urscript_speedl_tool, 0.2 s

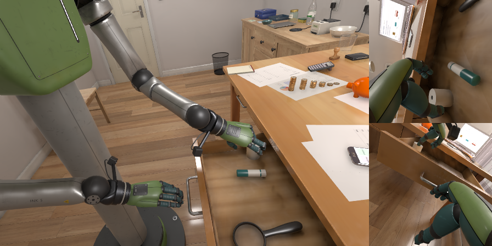R -142 551 380, 28 94 20, 95 -30 5, 96, tips 15 -8 124, 21 103 125, 4 102 126, -12 103 122, -28 101 104. L 153 484 506, 38 85 37, -84 14 53, 73, tips 15 -3 124, 23 -91 126, 6 -90 126, -10 -40 66, -22 -39 60. Camera 570, -8 56 82, 99 14 0

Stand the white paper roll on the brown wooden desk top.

speedl(in_tool([0.000, 0.000, 0.000, 0.00, 0.00, 0.00]), a=5) # right
rq_move(1) # right
set_thumb([0.000, 0.000, 0.000]) # right
set_index([0.000, 0.000, 0.000]) # right
set_middle([0.000, 0.000, 0.000]) # right
set_ring([0.000, 0.000, 0.000]) # right
set_little([0.000, 0.000, 0.000]) # right
speedl(in_tool([-0.022, -0.004, 0.077, -0.07, -0.23, 0.22]), a=5) # left
rq_move(80) # left
set_thumb([0.001, -0.039, 0.002]) # left
set_index([0.000, 0.010, 0.000]) # left
set_middle([0.000, 0.019, -0.005]) # left
set_ring([0.000, 0.000, -0.006]) # left
set_little([0.004, 0.000, -0.005]) # left
